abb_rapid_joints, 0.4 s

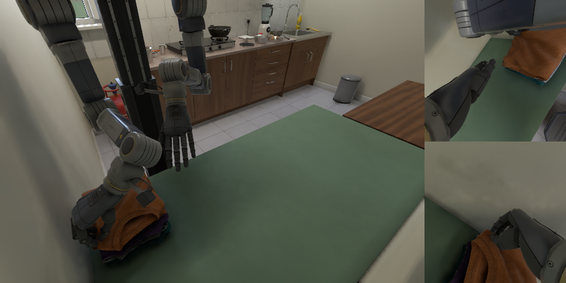R joints -13 24 5 69 -50 -96 92, 501 -289 900, 1 -19 -98, 5 -98 19, 0, tips 16 45 122, 21 59 125, 4 57 125, -12 53 122, -28 55 109. L joints 7 6 -51 111 -7 -79 18, 377 -28 962, 0 0 -100, -90 44 0, 30, tips 56 -104 74, 26 -143 97, 5 -154 102, -17 -145 97, -40 -121 88. Torso joints 708. Base. Camera 838 -180 1354, -67 42 -61, 54 84 -2
T_ROB_R: MoveAbsJ [-13.3,23.8,4.6,69.4,-50.1,-96.2,91.6], vmax, fine, tool0;
T_ROB_R: g_MoveTo 0.0;
T_ROB_R: Set_thumb [16.3,45.0,121.8];
T_ROB_R: Set_index [21.1,58.9,125.2];
T_ROB_R: Set_middle [4.0,57.2,124.9];
T_ROB_R: Set_ring [-12.2,53.3,121.6];
T_ROB_R: Set_little [-27.6,55.3,109.2];
T_ROB_L: MoveAbsJ [6.9,5.6,-50.6,110.6,-7.0,-78.8,18.1], vmax, fine, tool0;
T_ROB_L: g_MoveTo 29.6;
T_ROB_L: Set_thumb [55.6,-103.6,74.3];
T_ROB_L: Set_index [26.4,-143.0,97.0];
T_ROB_L: Set_middle [4.5,-153.5,101.9];
T_ROB_L: Set_ring [-17.4,-144.6,97.4];
T_ROB_L: Set_little [-39.6,-120.6,88.2];
Set_torso [708.4];
Set_base [0.0,0.0,0.0];

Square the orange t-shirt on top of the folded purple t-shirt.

T_ROB_R: MoveAbsJ [-13.2,24.2,4.7,68.7,-50.1,-95.9,91.9], vmax, fine, tool0;
T_ROB_R: Set_thumb [17.5,56.9,116.7];
T_ROB_R: Set_index [20.3,47.9,121.3];
T_ROB_R: Set_middle [4.3,52.6,122.9];
T_ROB_R: Set_ring [-12.2,53.2,121.7];
T_ROB_R: Set_little [-27.5,54.5,109.2];
T_ROB_L: g_MoveTo 29.3;
T_ROB_L: Set_index [26.3,-143.0,97.0];
T_ROB_L: Set_middle [4.0,-152.9,101.5];
T_ROB_L: Set_ring [-17.8,-144.3,97.3];
T_ROB_L: Set_little [-39.6,-122.4,85.5];
